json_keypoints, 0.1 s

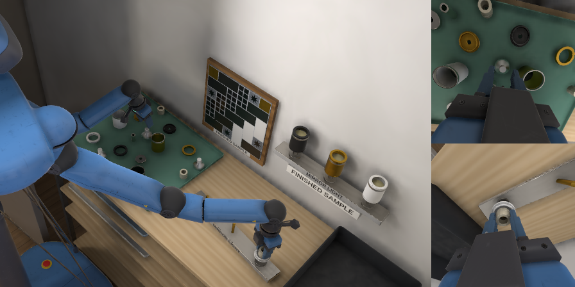R 478 -720 96, 0 0 -100, 38 92 0, 31. L 607 14 93, 29 0 -96, -1 -100 0, 38. Base. Camera -368 -1126 1573, 54 42 -73, 68 -73 8
{"right": {"points": [478.1, -719.3, 216.0, 468.2, -742.9, 96.1, 487.4, -696.2, 96.0]}, "left": {"points": [571.8, 13.9, 207.4, 606.8, -15.5, 92.7, 607.6, 42.9, 92.8]}, "base": [0.0, 0.0, 0.000]}

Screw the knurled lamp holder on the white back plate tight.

{"right": {"points": [478.5, -719.6, 215.6, 459.1, -744.6, 95.7, 497.0, -695.0, 95.5]}, "left": {"points": [571.9, 14.0, 207.3, 606.9, -15.4, 92.6, 607.7, 42.9, 92.7]}}
